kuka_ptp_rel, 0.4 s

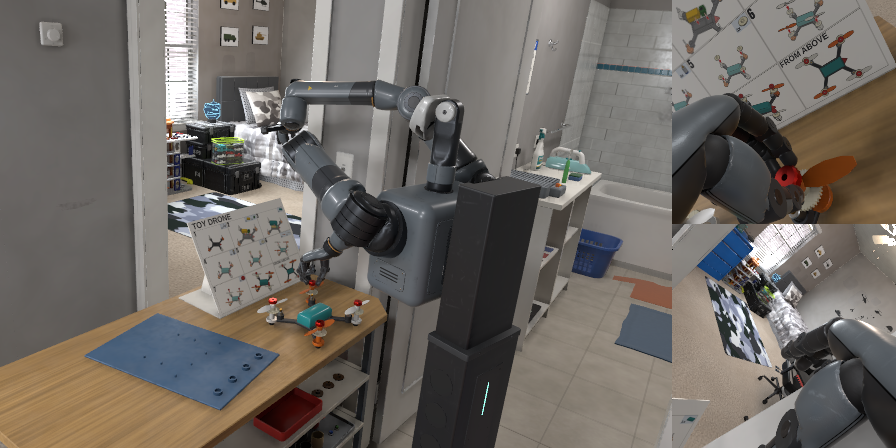R joints 141 21 -134 59 -76 70 -110, 685 -27 470, 24 -36 -90, 86 -36 37, 96, tips 17 -13 122, 29 106 123, 6 107 125, -18 107 121. L joints 113 17 -121 92 -104 62 -50, 501 -23 87, 2 0 -100, -90 -43 -2, 17, tips 17 -31 123, 25 -64 124, 6 -64 124, -14 -42 56. Torso joints 637. Base. Camera -718 1024 828, 70 -64 -32, -65 -75 8

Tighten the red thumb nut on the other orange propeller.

R: PTP_REL {A1 0.11, A2 0.08, A3 0.04, A4 -0.08, A5 0.06, A6 0.10, A7 -0.20}
L: PTP_REL {A1 4.69, A2 7.65, A3 -6.48, A4 11.14, A5 -24.74, A6 -27.22, A7 -16.03}
L: GRIP(1.5)
SET_torso({t1 -1.7})
